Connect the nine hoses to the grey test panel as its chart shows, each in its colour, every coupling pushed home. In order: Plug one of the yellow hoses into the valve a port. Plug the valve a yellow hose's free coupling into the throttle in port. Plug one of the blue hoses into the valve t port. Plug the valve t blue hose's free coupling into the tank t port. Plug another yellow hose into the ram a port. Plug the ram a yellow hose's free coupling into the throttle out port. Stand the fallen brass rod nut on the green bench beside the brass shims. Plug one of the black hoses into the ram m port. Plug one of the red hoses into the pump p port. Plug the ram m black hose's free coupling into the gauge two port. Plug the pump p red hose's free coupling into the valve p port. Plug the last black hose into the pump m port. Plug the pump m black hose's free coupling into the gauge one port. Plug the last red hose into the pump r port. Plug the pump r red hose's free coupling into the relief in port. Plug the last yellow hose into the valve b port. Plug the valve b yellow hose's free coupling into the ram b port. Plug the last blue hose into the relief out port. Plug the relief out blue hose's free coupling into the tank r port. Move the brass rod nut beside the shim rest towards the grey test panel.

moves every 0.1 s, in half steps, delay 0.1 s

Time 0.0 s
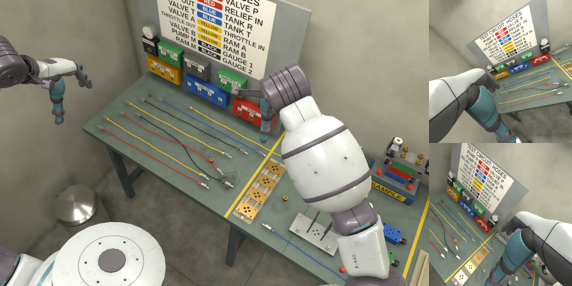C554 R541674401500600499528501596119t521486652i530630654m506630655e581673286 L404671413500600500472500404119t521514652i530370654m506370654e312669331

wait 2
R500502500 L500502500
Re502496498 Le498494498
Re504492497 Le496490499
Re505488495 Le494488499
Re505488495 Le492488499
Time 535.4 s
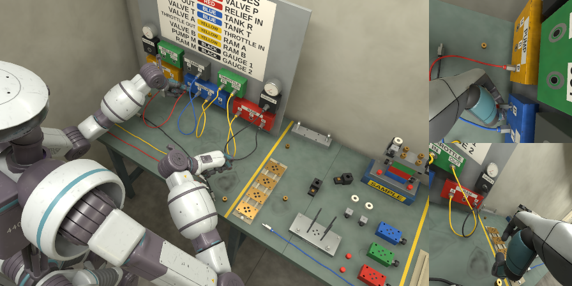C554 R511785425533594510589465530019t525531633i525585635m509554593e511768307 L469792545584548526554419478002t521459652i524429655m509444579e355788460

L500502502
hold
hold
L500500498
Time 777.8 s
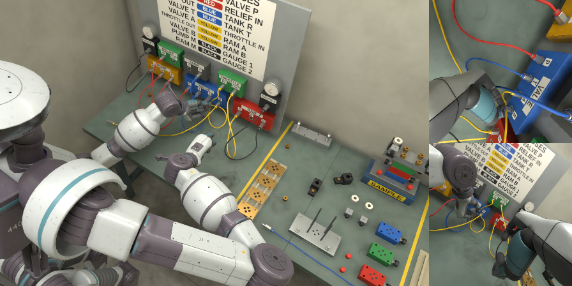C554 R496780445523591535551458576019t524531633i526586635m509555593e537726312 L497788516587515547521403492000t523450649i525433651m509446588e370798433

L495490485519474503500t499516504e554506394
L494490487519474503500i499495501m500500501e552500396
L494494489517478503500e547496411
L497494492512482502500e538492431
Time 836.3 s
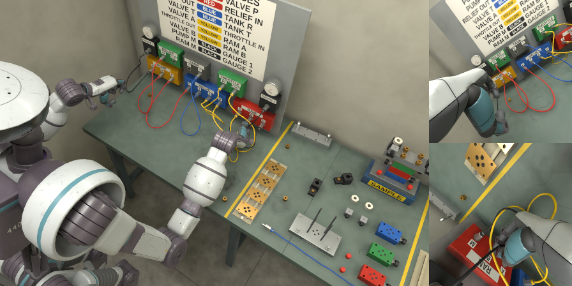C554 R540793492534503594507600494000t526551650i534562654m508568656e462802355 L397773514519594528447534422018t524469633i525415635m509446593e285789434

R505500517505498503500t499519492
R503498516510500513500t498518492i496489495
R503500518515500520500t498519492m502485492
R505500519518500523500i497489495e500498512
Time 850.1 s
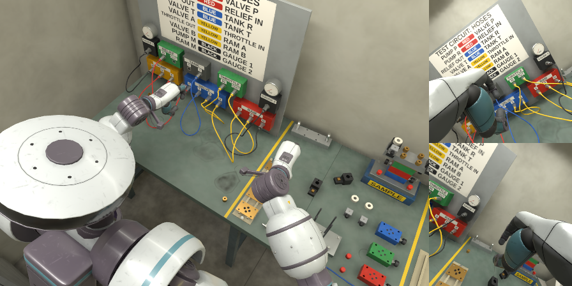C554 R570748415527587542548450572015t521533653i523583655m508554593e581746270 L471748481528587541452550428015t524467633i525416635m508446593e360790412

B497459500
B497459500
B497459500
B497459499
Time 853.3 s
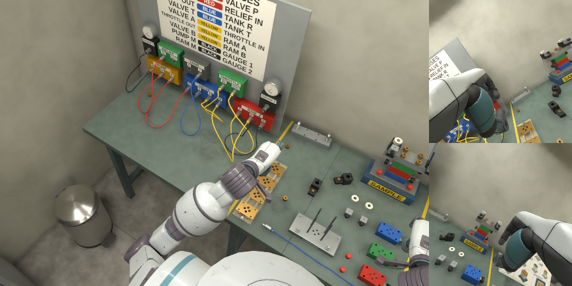C554 R655748348527587542548450572015t521533653i523583655m508554593e666746202 L556748414528587541451550428015t524467633i525416635m508446593e446790344

B500496500
B500498500
hold
hold
R490498504501504508500 L500510486495500505500
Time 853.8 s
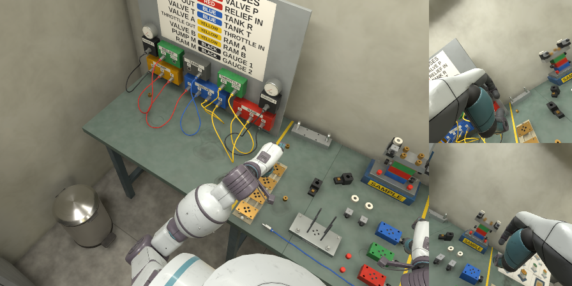C554 R656748347527587542548450572015t521533653i523583655m508554593e668746201 L557748414528587541451550428015t524467633i525416635m508446593e448790343

R479498507503510516500 L501522469487502510500
R467500511504514524500 L502532451478502516500
R459500513504516528500 L503540441473504519500
R456498513505518532500 L504546435469504521500
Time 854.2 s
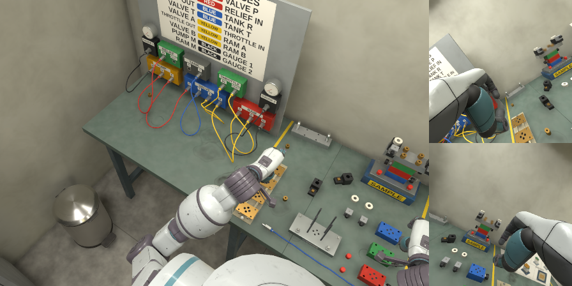C554 R652748348521589542558455568015t521533653i523583655m508554593e666751206 L557752407523592533448540425015t524467633i525416635m508446593e449790344

R456496513503520534500 L502552439469504523500
R458496515501518534500e481538570 L504562451471504523500
R458498517499518535500e481534568 L506574463473502521500
R458500515499518535500 L505588471480502513500
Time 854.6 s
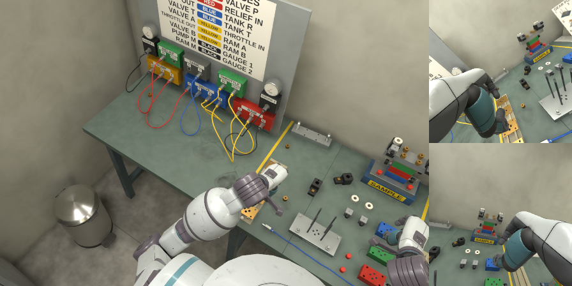C554 R642747351504590542576470558015t521533653i523583655m508554593e662761219 L557764394509599513442515420015t524467633i525416635m508446593e454791345

R458498515499516535500 L502596475489502506500
R458500513497516535500 L498604474
R458496513497514535500 L500602472500500500500
R460498515496514535500 L500600474
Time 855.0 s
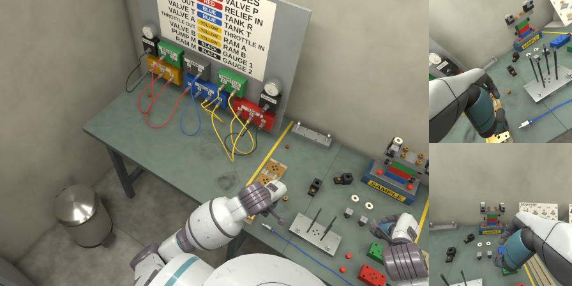C554 R632747354485589542588492547015t521533653i523583655m508554593e655768233 L557784387502600502440503420015t524467633i525416635m508446593e450795335

R464500514494514535500e473520557 L500592476
R464500514494512535500e494500541 L501574480
R463500512494510535500e514480526 L500552486
R465502512494510537500e523472517 L501526494
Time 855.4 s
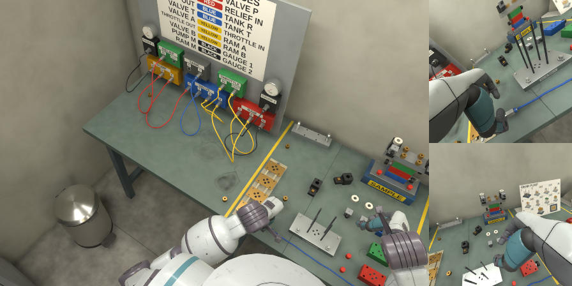C554 R624746356469585542591514539015t521533653i523583655m508554593e650772244 L557802382502600503440503420015t524467633i525416635m508446593e443798322

R467500511494510537500e526470512 L500508498
R465502512492508538500e526470508
R468502513492508538500e525468504
R468500513492506538500e526468498
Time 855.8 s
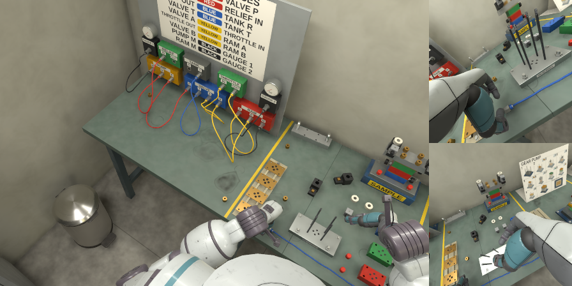C554 R615746359450576541586540531015t521533653i523583655m508554593e655766247 L557807381502600503440504420015t524467633i525416635m508446593e441798320

R469502511492506538500e527468494
R469502509492504538500e527468490
R471504509492504538500e513484494
R471502511492504538500e492510503
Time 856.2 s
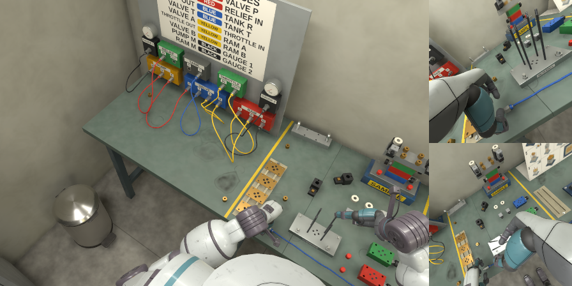C554 R606746361431561539571567522015t521533653i523583655m508554593e660759247 L557807381502600503440504420015t524467633i525416635m508446593e441798320

R471504511492504536500e479526507 L500500500
R477502508493502530500
R485502505495502519500
R492502503498502511500
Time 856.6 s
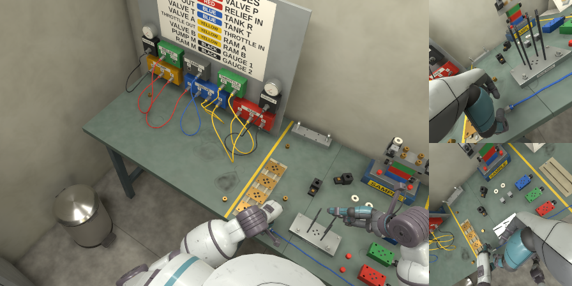C554 R599746363418544538552584515015t521533653i523583655m508554593e657763248 L557807381502600503440504420015t524467633i525416635m508446593e441798320

R498500500501500504500
R500500500
hold
hold
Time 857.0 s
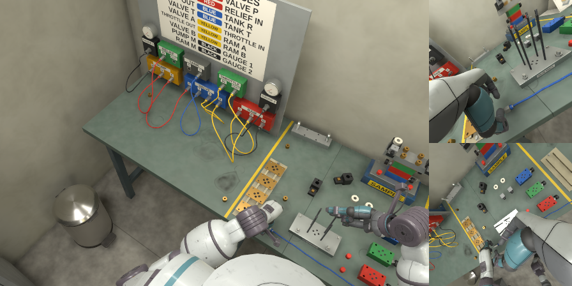C554 R598746364417540538548586514015t521533653i523583655m508554593e656764248 L557807381502600503440504420015t524467633i525416635m508446593e441798320

hold
L500502500
L498506500
L496510499
L494512499
L494512499500502500500
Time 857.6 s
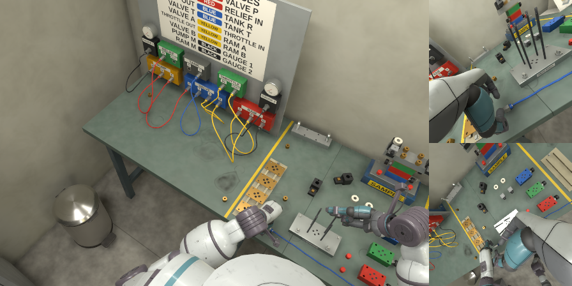C554 R598746364417540538548586514015t521533653i523583655m508554593e656764248 L557808381502600503440504420015t524467633i525416635m508446593e441798320

L496510501
L498510500
L498510500
L500512500
